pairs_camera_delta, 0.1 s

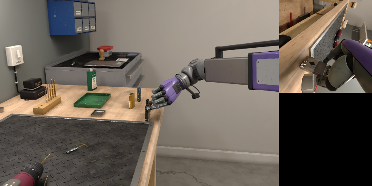R 38 47 955, -85 42 32, -18 34 -93, 16, tips 14 20 122, 15 69 123, 7 33 70, -8 29 64, -17 31 56. Camera 368, 0 -96 -28

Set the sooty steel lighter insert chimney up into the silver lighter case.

position x=-1 y=-1 z=+0 grip=+5 thumb thumb_x=+0 thumb_y=-4 thumb_z=+0 index index_x=+0 index_y=+5 index_z=+0 middle middle_x=+0 middle_y=+0 middle_z=+1 ring ring_x=+0 ring_y=+0 ring_z=+1 little little_x=+1 little_y=+0 little_z=+1
